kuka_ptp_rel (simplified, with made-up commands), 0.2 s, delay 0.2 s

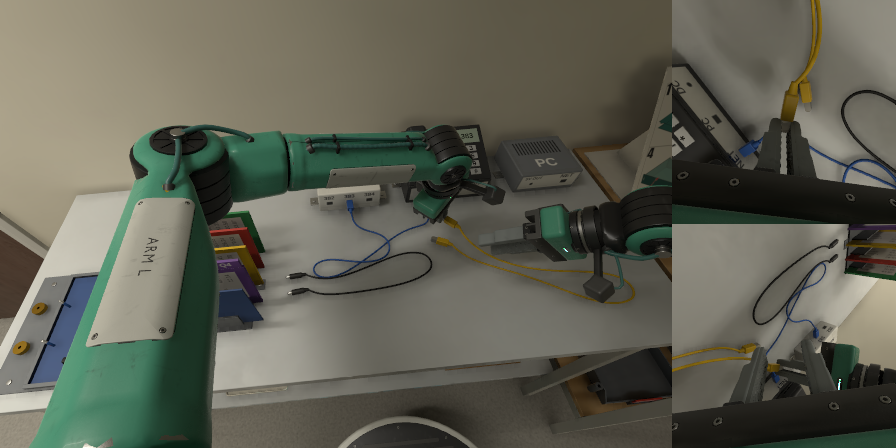R joints 56 65 -77 132 -116 37 -104, 468 -139 149, 34 67 -66, 0 70 71, 36. L joints 83 10 -102 87 76 -62 123, 593 -95 82, 16 -23 -96, -64 72 -28, 7. Torso joints 611. Base. Camera 178 134 643, 59 -1 -80, -8 -100 -5

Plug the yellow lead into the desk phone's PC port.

R: PTP_REL {A1 -0.10, A2 -0.42, A3 -0.02, A4 -0.28, A5 -0.30, A6 0.05, A7 0.18}
L: PTP_REL {A1 -2.71, A2 5.58, A3 1.40, A4 4.36, A5 2.25, A6 8.37, A7 -14.01}
L: GRIP(0.0)
